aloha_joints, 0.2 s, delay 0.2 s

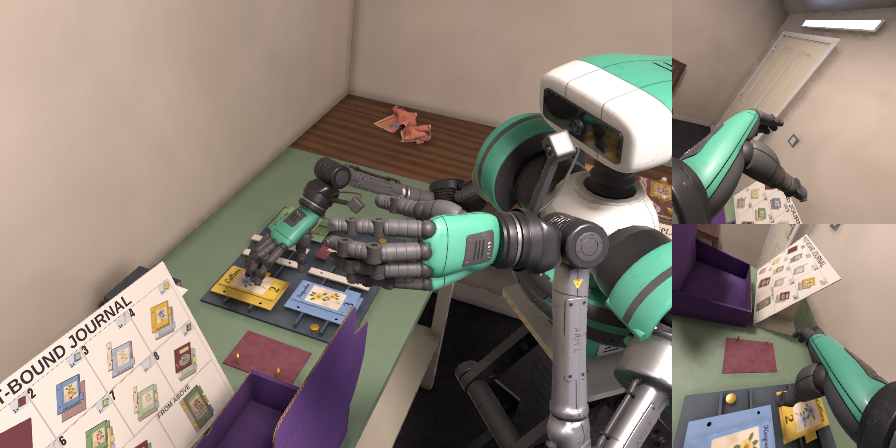R joints 3 42 12 118 59 -77 -6, 453 -307 147, 3 12 -99, 93 36 7, 96, tips 2 14 125, 21 130 107, 4 130 108, -13 131 105, -30 123 86. L joints 59 30 -7 131 24 -84 99, 500 179 610, 73 -67 -11, -68 -70 -22, 96, tips 15 12 123, 21 -106 124, 4 -106 125, -13 -107 122, -28 -104 102. Torso joints 292. Base. Camera 708 705 979, -27 -79 -56, -96 28 6
[1.028, 0.516, -0.115, 2.285, 0.427, -1.471, 1.733, 1.00, 0.015, 0.012, 0.123, 0.021, -0.106, 0.124, 0.004, -0.106, 0.125, -0.013, -0.107, 0.122, -0.028, -0.104, 0.102, 0.050, 0.738, 0.211, 2.066, 1.027, -1.340, -0.102, 1.00, 0.002, 0.014, 0.125, 0.021, 0.130, 0.107, 0.004, 0.130, 0.108, -0.013, 0.131, 0.105, -0.030, 0.123, 0.086, 0.292, 0.000, 0.000, 0.000]

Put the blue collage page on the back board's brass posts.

[1.025, 0.517, -0.116, 2.286, 0.425, -1.471, 1.734, 1.00, 0.015, 0.012, 0.123, 0.021, -0.106, 0.124, 0.004, -0.106, 0.125, -0.013, -0.107, 0.122, -0.028, -0.104, 0.102, -0.206, 0.857, 0.317, 2.047, 1.223, -1.369, -0.566, 1.00, 0.002, 0.014, 0.125, 0.021, 0.130, 0.107, 0.004, 0.130, 0.108, -0.013, 0.131, 0.105, -0.030, 0.124, 0.084, 0.293, 0.000, 0.000, 0.000]
